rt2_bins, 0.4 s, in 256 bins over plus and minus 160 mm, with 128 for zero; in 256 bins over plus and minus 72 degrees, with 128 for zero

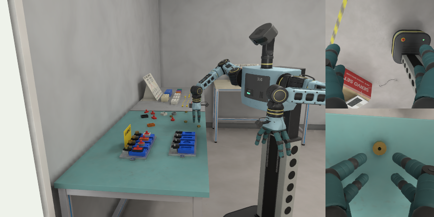R 241 -465 62, 0 0 -100, 45 89 0, 36, tips 18 -26 131, 19 26 131, -19 26 131, -19 -26 131. L 373 399 199, 0 0 -100, 0 -100 0, 112, tips 19 66 131, 19 -66 131, -19 -66 131, -19 66 131. Base. Camera 1130 1126 621, -35 -90 -25, -93 37 -3

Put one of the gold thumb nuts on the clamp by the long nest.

0 128 128 101 128 128 128 172 128 128 128 128 128 128 128 128 128 128 128 128 128 128 128 128 128 128 0 128 128 128 128 128 128 128 128 128 128 128 128 128 128 128
